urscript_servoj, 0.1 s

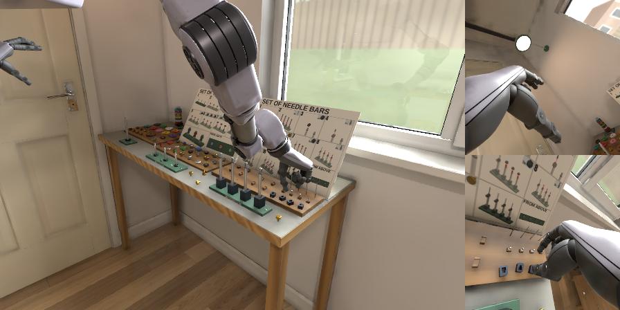R joints -39 40 87 -12 -43 103, 203 -607 69, 2 -2 -100, 40 -92 3, 14, tips 15 26 124, 22 67 125, 5 43 74, -11 40 66, -27 37 60. L joints -58 15 135 1 28 -1, 289 257 393, 92 -14 -37, -34 20 -92, 96, tips 15 12 123, 26 -105 124, 5 -106 125, -16 -106 122, -40 -102 103. Torso joints 716. Base. Camera -524 -527 434, 93 13 -35, 15 -99 1
servoj([-0.6830, 0.7002, 1.5137, -0.2159, -0.7498, 1.7992]) # right
rq_move(218) # right
set_thumb([0.015, 0.026, 0.124]) # right
set_index([0.022, 0.067, 0.125]) # right
set_middle([0.005, 0.043, 0.074]) # right
set_ring([-0.011, 0.040, 0.066]) # right
set_little([-0.027, 0.037, 0.060]) # right
servoj([-1.0037, 0.2554, 2.3555, 0.0107, 0.4958, -0.0115]) # left
rq_move(0) # left
set_thumb([0.015, 0.012, 0.123]) # left
set_index([0.026, -0.105, 0.124]) # left
set_middle([0.005, -0.106, 0.125]) # left
set_ring([-0.016, -0.106, 0.122]) # left
set_little([-0.040, -0.102, 0.103]) # left
set_torso([0.716])
set_base([0.000, 0.000, 0.0000])

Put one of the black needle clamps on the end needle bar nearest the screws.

servoj([-0.6633, 0.6527, 1.4726, -0.2457, -0.7603, 1.8199]) # right
rq_move(217) # right
set_little([-0.027, 0.037, 0.059]) # right
servoj([-1.0019, 0.2537, 2.3540, 0.0063, 0.4960, -0.0069]) # left
